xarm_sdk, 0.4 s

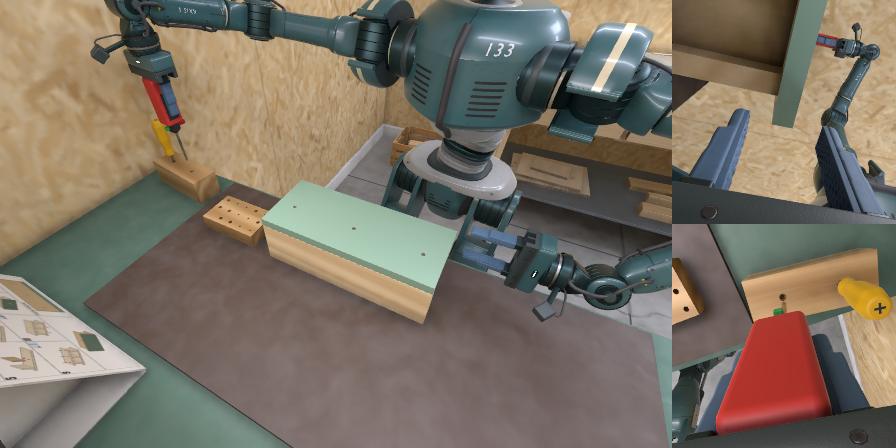R 423 -564 1103, 1 -1 -100, 4 -100 1, 42. L 269 157 970, 18 -98 0, -1 0 100, 51. Base. Camera 750 218 1429, -55 -46 -70, -62 78 -2
right.set_servo_cartesian([422.6, -564.4, 1102.6, 179.6, -0.5, 2.5])
right.set_gripper_position(323)
left.set_servo_cartesian([269.2, 156.5, 970.5, 90.1, -0.4, 10.3])
left.set_gripper_position(390)
base.move(0.0, 0.0, 0.0)

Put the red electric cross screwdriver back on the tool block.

right.set_servo_cartesian([423.7, -563.0, 1094.7, 179.8, -0.4, 2.8])
right.set_gripper_position(246)
left.set_servo_cartesian([269.1, 156.9, 970.4, 90.1, -0.4, 10.3])
base.move(0.0, 0.1, 0.0)
